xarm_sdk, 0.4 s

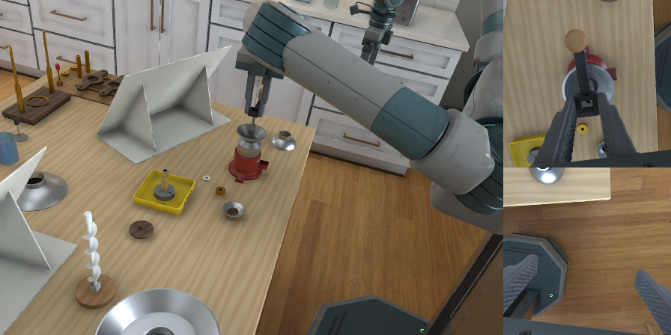R 419 -369 258, 0 0 -100, 0 -100 0, 128. L 625 -24 208, 0 0 -100, -98 -21 0, 28. Base. Camera 217 970 791, 29 -75 -59, -88 -45 14
right.set_servo_cartesian([419.3, -369.5, 257.9, -179.9, 0.1, 0.0])
right.set_gripper_position(850)
left.set_servo_cartesian([624.8, -24.2, 207.8, 179.7, -0.1, -77.6])
left.set_gripper_position(183)
base.move(0.0, 0.0, 0.0)

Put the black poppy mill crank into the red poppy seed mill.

right.set_servo_cartesian([419.0, -369.1, 258.2, -180.0, 0.0, 0.0])
left.set_servo_cartesian([624.7, -22.9, 184.9, 179.9, 0.0, -77.7])
left.set_gripper_position(116)
base.move(0.1, 0.1, 0.0)
